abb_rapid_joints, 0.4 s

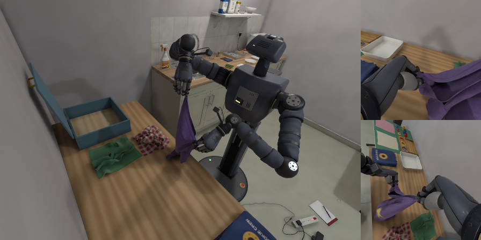R joints 119 45 -83 97 106 -77 14, 513 -133 1297, 0 0 -100, 72 69 0, 0, tips 14 48 123, 22 50 126, 5 47 125, -13 47 122, -28 49 109. L joints 58 28 -64 122 20 -86 117, 535 -10 1065, 31 -62 -72, -90 -44 -1, 0, tips 13 -44 124, 22 -50 125, 3 -48 126, -12 -47 122, -28 -49 109. Torso joints 740. Base. Camera 1041 333 1690, -58 -53 -62, -72 69 9
T_ROB_R: MoveAbsJ [119.0,45.4,-83.5,97.4,106.2,-77.3,13.9], vmax, fine, tool0;
T_ROB_R: g_MoveTo 0.0;
T_ROB_R: Set_thumb [13.5,47.6,122.7];
T_ROB_R: Set_index [22.1,50.2,125.7];
T_ROB_R: Set_middle [4.7,47.0,125.1];
T_ROB_R: Set_ring [-12.6,47.4,122.1];
T_ROB_R: Set_little [-27.9,49.3,109.3];
T_ROB_L: MoveAbsJ [57.5,27.6,-64.4,122.4,19.8,-85.7,117.1], vmax, fine, tool0;
T_ROB_L: g_MoveTo 0.0;
T_ROB_L: Set_thumb [13.4,-43.9,123.9];
T_ROB_L: Set_index [21.9,-49.7,125.5];
T_ROB_L: Set_middle [2.5,-48.1,125.8];
T_ROB_L: Set_ring [-12.2,-47.3,122.0];
T_ROB_L: Set_little [-28.1,-48.6,109.3];
Set_torso [740.0];
Set_base [0.0,0.0,0.0];

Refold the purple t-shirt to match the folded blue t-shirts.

T_ROB_R: MoveAbsJ [119.0,45.4,-83.5,97.3,106.2,-77.3,13.9], vmax, fine, tool0;
T_ROB_R: Set_thumb [21.5,85.2,97.6];
T_ROB_R: Set_index [18.1,24.8,112.0];
T_ROB_R: Set_middle [5.0,34.9,117.8];
T_ROB_R: Set_ring [-12.6,47.7,122.0];
T_ROB_R: Set_little [-27.8,50.1,109.3];
T_ROB_L: MoveAbsJ [59.2,29.7,-62.2,122.9,25.2,-85.7,113.6], vmax, fine, tool0;
T_ROB_L: g_MoveTo 0.5;
T_ROB_L: Set_thumb [21.8,-85.0,97.2];
T_ROB_L: Set_index [18.0,-25.2,112.2];
T_ROB_L: Set_middle [5.8,-34.9,118.2];
T_ROB_L: Set_ring [-12.2,-47.7,121.6];
T_ROB_L: Set_little [-27.9,-49.3,109.3];
Set_base [-0.3,0.0,0.0];
